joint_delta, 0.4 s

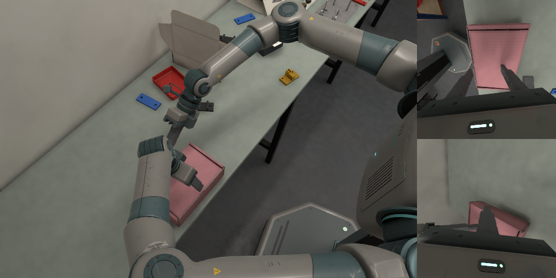R joints 83 22 -101 83 -77 34 64, 701 78 908, 16 68 -72, -16 -70 -69, 0. L joints 101 33 -118 97 113 -61 -43, 589 137 915, -16 -22 -96, 98 -12 -13, 83. Torso joints 722. Base. Camera 369 466 1825, 21 -47 -86, -91 -42 1

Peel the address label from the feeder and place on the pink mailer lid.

R569648517647526542514500 L572445442487500533899480 B500500500
